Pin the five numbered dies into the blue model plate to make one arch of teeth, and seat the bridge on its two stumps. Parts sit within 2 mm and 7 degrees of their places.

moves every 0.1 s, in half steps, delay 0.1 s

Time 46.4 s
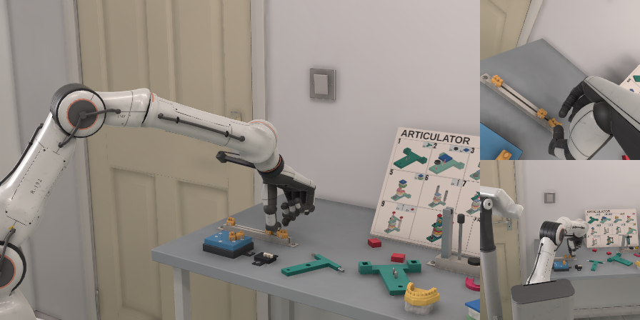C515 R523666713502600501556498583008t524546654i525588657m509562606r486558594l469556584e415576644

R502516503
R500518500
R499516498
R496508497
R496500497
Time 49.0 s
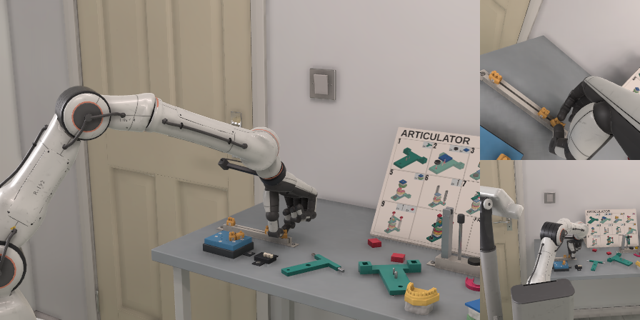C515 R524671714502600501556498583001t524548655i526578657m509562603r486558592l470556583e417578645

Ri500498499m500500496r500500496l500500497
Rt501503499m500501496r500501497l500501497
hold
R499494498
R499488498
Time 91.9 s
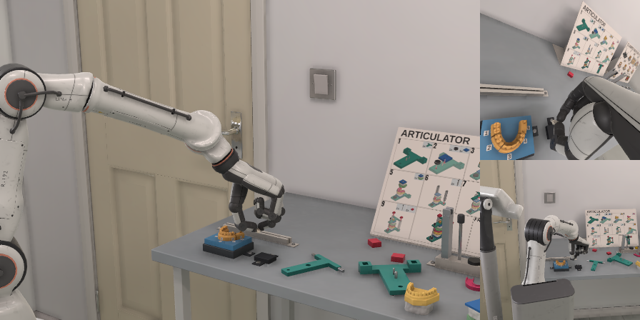C515 R507659690500600500598500522000t524553655i527576656m510563593r486559583l470558575e387564635

R488500511499536498500
R488500511500536500500
R485498510498536501500
R486498512497536499500
R486498512497536499500
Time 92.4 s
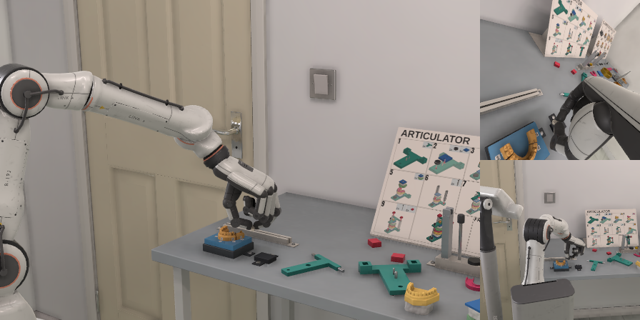C515 R504659693501600500599499488000t524553655i527576656m510563593r486559583l470558575e388564638

R488500511498536501500
R486500512498536501500
R486502512498536501500
R485500510498536501500
R485500510499534503500
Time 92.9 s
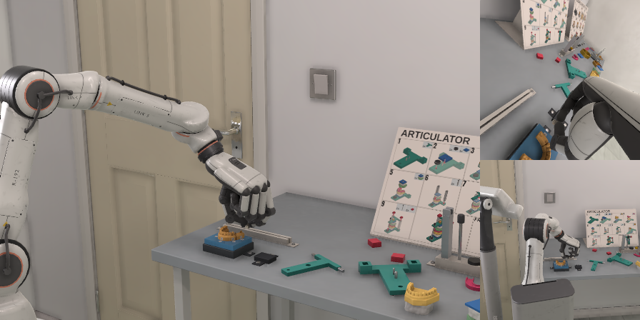C515 R501659696502600499590498456000t524553655i527576656m510563593r486559583l470558575e391566644

R486500512501534502500
R488502511500536500500
R486502512498536501500
R484504513499534503500
R484508513499532503500
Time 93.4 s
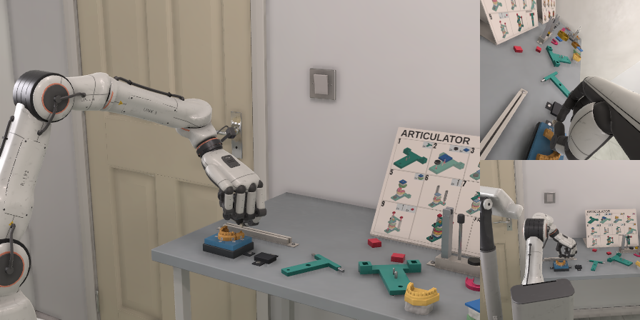C515 R497659700502600499570498429000t524553655i527576656m510563593r486559583l470558575e397570652

R487514510499520503500
R491518505499508503500
R496510500
hold
hold
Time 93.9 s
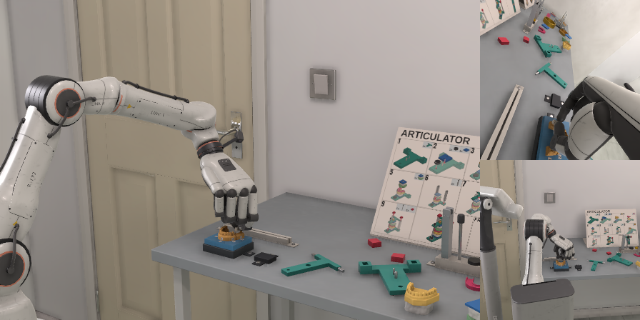C515 R495663702500600499558499418000t524553655i527576656m510563593r486559583l470558575e400573657

hold
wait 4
R496502497499502498500
R496504497498506497500
R496504497
R496502497
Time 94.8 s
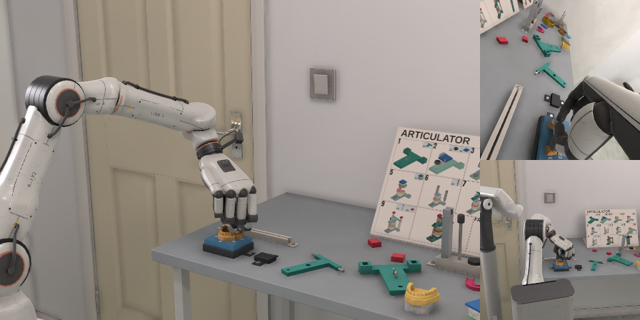C515 R495663702501600498556498417000t524553655i527576656m510563593r486559583l470558575e401573657

R500500496
R502500495
hold
R497502499
hold
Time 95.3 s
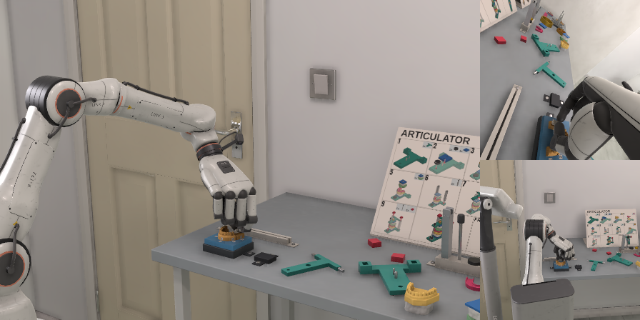C515 R495664701501600498556497417000t524553655i527576656m510563593r486559583l470558575e401573657

R499502498
R501502497
R499504498
hold
hold
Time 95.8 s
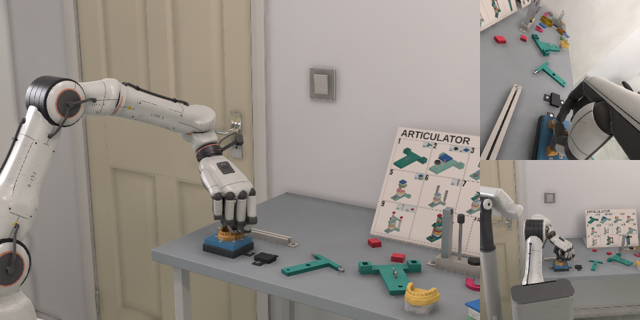C515 R494664701501600498556497417000t524553655i527576656m510563593r486559583l470558575e401573657

hold
R499502498t501506497i501495498r500501499
R499504498t501507497i501494498m500500498r500501498l500501499
R500506500r500501497l500501498
Rm500501498
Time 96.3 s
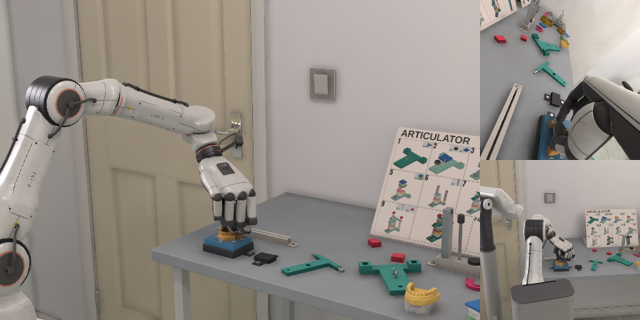C515 R494665701502600498556497417000t524553654i527575657m510563591r486560582l469559574e401573657

R499508498i501494497m500501498
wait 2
R499502498t500504499i500497499
R499498498t500501500i500500501m500500501
R499498498t500499500i500501500
Rt500498500i500502500
Rt500497500i500503500
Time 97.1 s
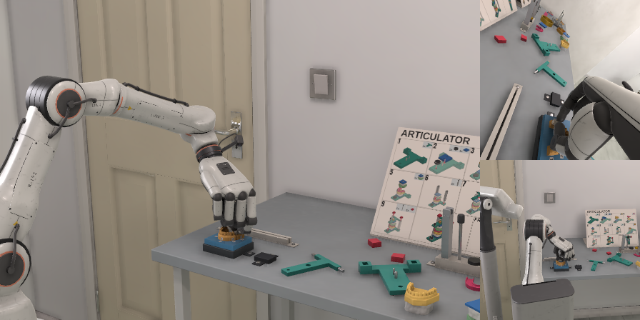C515 R494665701501600498556497417000t524552655i527576657m510564590r486560580l469559573e401573657

R499496498t500496500i500503500
R499486498t500493500i498510500m500498507r500499502l500499502
R499476498t500495500m499499508r500497509l501497508
R499462498500494500500t500498500i499506500m499500509l500499506
R498452497500486500500m500500503r500499505l500499503
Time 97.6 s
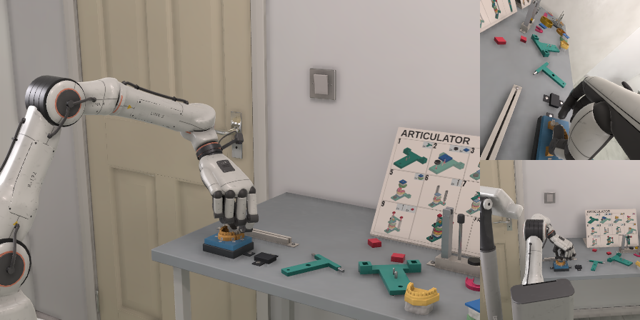C515 R494662701501600498556497417008t524545655i525586657m509563596r486558584l469557576e400573657

R495452491501476502500m500500503r500500503l500500502
R493460488501468502500m500500503r500500503
R492466482501464502500r500500503l501500502
R490468478500464500500m500500503r500500503l501500502
R487470473502464499500l501500502
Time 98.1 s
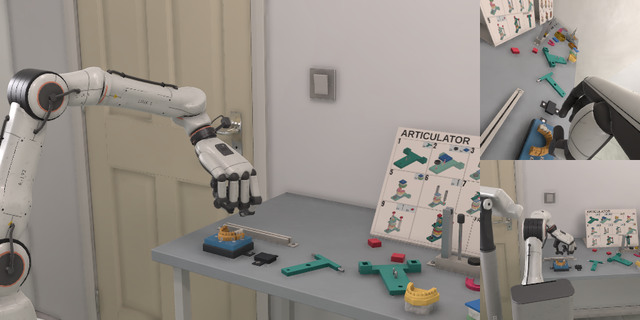C515 R493652699500600498574498433009t524545655i525588657m509563602r486557592l469556581e393568648

R486474471503464501500m500500502l500500502
R488474470503464501500m500499502l500499502
R488474470502464499500
R485476469502464499500m500500501
R485476469501466502500
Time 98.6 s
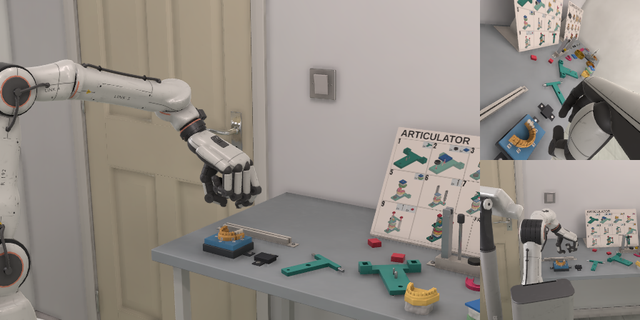C515 R491644692501600499593499462008t524545655i525588657m509562605r486557594l469555585e380563634

R486476471501466502500
R486476471503466501500
R489478472502474499500
R491480475500484500500
R492488486500492500500
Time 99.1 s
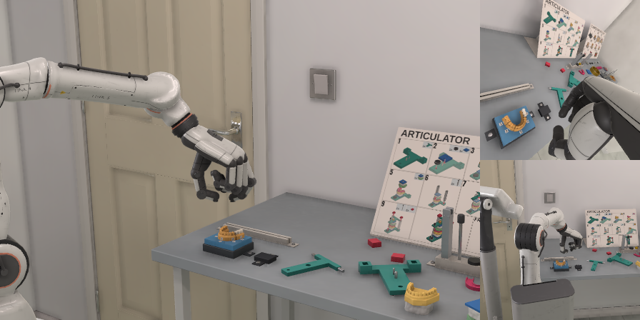C515 R487638684500600500600500492008t524545655i525588657m509562606r486557594l469555585e368562625

hold
hold
hold
hold
hold
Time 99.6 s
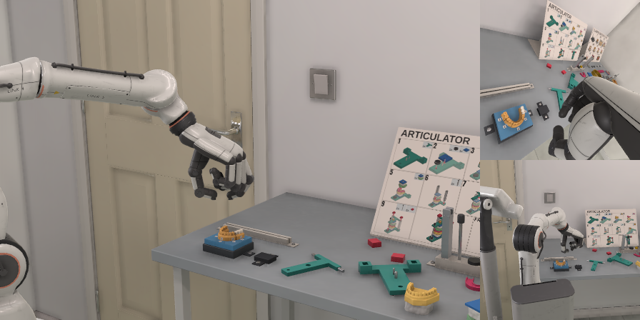C515 R486637682500600500600500496008t524545655i525588657m509562606r486557594l469555585e366562624

hold
hold
hold
hold
hold
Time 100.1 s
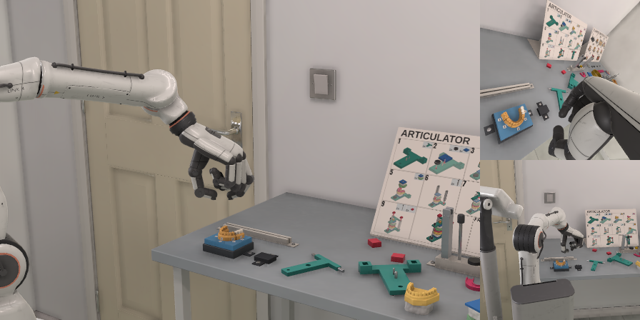C515 R486637682500600500600500496008t524545655i525588657m509562606r486557594l469555585e366562624

done
